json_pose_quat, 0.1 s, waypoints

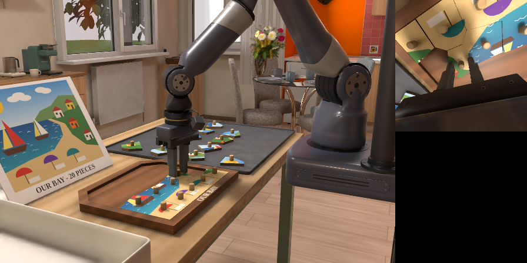R 394 307 37, 0 0 -100, 18 98 0, 30. Base. Camera -79 1138 376, 44 -87 -24, -89 -45 0
{"arm": {"position": [0.394, 0.307, 0.037], "rotation": [0.001, 0.088, 0.996, 0.002], "gripper": 0.030}, "base": [0.000, 0.000, 0.000]}

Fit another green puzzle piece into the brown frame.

{"arm": {"position": [0.395, 0.306, 0.048], "rotation": [0.001, 0.089, 0.996, 0.005]}}
